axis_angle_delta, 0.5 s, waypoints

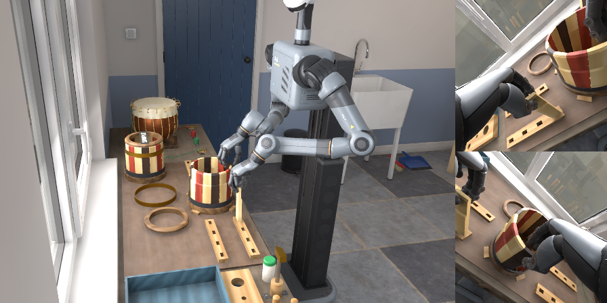R 340 6 200, 1 -2 -100, 100 7 0, 26, tips 17 25 123, 25 68 125, 6 68 125, -13 41 66. L 350 196 179, 0 0 -100, -100 2 0, 5, tips 16 -38 122, 25 -60 124, 6 -59 124, -14 -42 57. Base. Camera 794 1618 980, -24 -89 -40, -97 25 3

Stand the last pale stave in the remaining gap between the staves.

right position: 5.1 -3.1 3.3; rotation: -0.01 0.32 0.95 5.6; gripper: 2.1; thumb: 0.0 0.4 -0.1; index: 0.0 -0.2 0.0; middle: 0.0 -0.2 -0.1; ring: 0.0 0.0 -0.1
left position: -0.1 -0.1 1.5; gripper: 0.0; thumb: 0.5 -3.1 -1.6; index: -0.1 1.7 -0.8; middle: 0.0 1.7 -0.8; ring: 0.0 0.0 0.0
base: 0.0 0.0 0.0
